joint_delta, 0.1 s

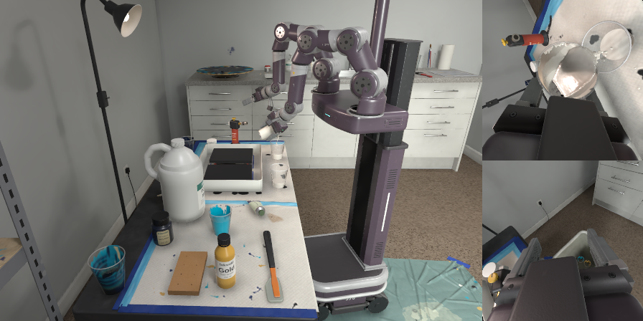R joints 50 28 44 109 0 -63 0, 358 -548 212, 57 -68 -46, -77 -64 0, 86. L joints -50 29 50 94 -7 -39 -97, 346 -179 144, 40 -60 -70, -26 65 -71, 61. Torso joints 766. Base. Camera 682 1255 648, -13 -90 -41, -99 15 -2

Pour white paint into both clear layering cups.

L511496485510482538599498 B500500500
